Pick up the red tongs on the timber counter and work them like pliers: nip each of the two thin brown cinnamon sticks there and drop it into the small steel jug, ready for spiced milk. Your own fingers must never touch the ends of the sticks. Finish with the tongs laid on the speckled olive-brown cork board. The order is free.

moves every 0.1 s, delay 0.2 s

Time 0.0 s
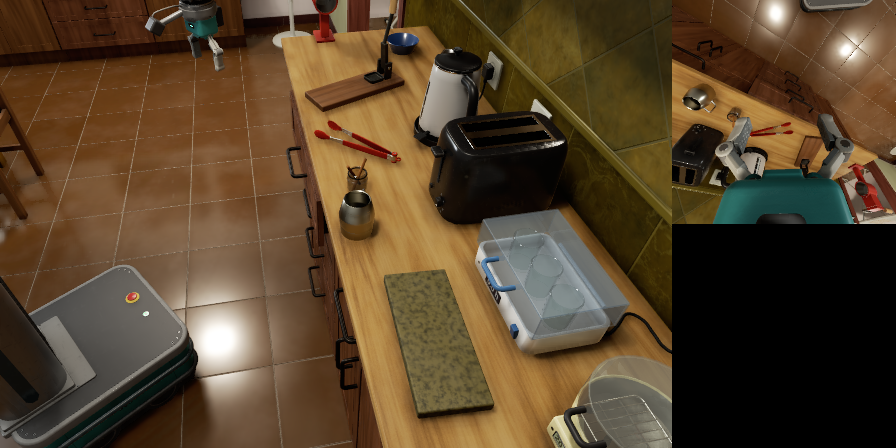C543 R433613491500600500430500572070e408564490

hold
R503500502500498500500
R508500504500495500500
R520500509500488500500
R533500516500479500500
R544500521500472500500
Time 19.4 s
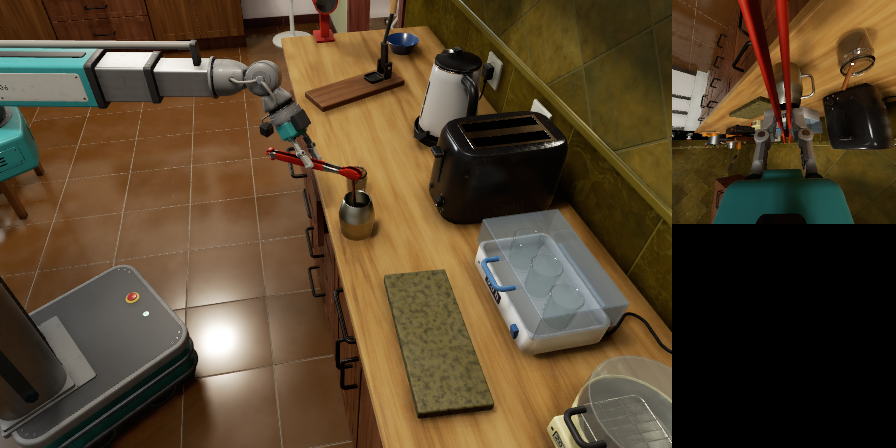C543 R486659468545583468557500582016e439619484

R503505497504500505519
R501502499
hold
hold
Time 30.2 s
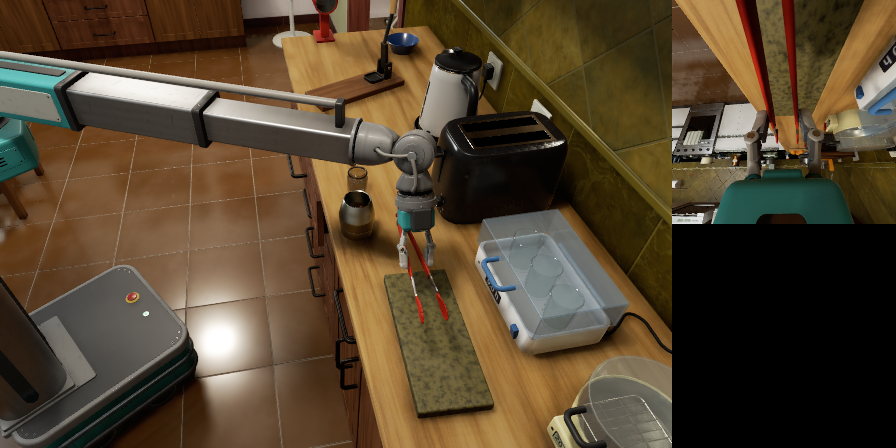C543 R537663394506590456599500513033e510619422

R512501467
R506500481
R502499493500501500500
hold
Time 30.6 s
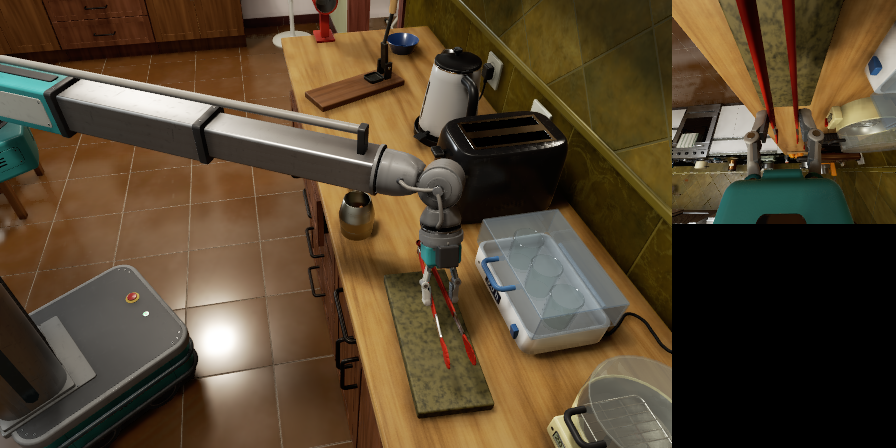C543 R542663379506591458599500513033e516619408

R500500500500500500500
hold
hold
R500504500e500504501
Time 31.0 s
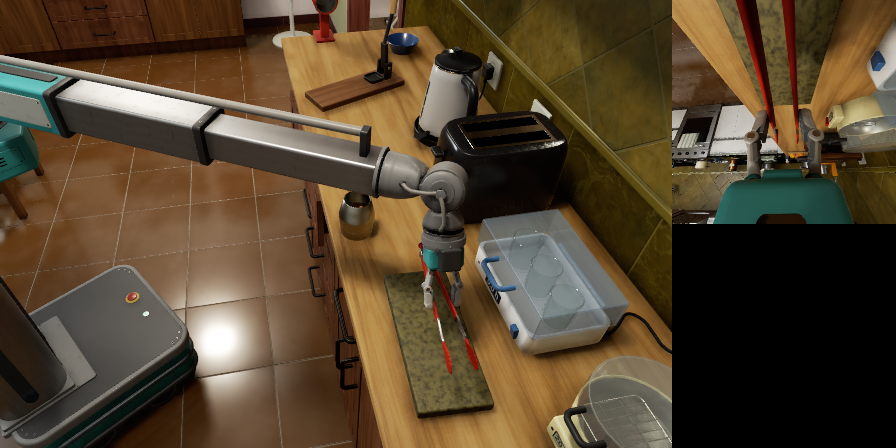C543 R543663379505591458599500513033e516619407

R500511500e500512501
R500520500e500518500
R500526500e500522499
R500529500e500523498
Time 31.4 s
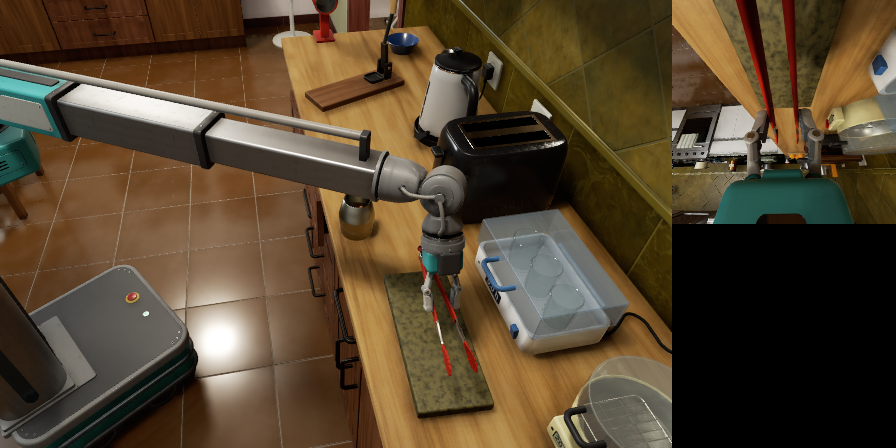C543 R543668379505591458599500513033e516623407

R500528500e500522499
R500527500e500522500
R499527501e500522500
R499523501e499522502
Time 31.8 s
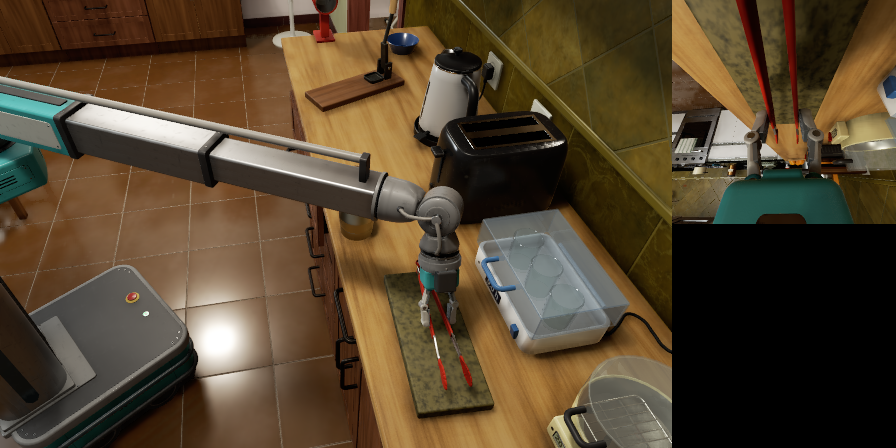C543 R543678379505591459599500513033e516633406

R500517500e500518503
R500507500499500500503
hold
hold
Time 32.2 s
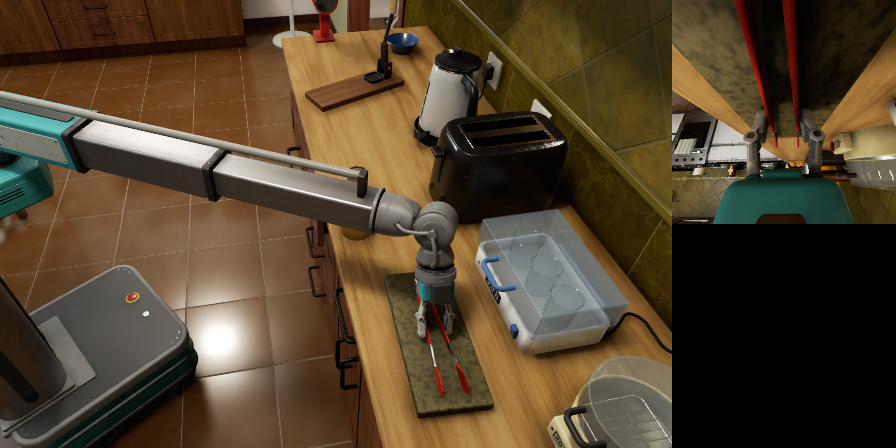C543 R542685379506590457599500513035e516641408

R500499499500500500497
hold
hold
hold
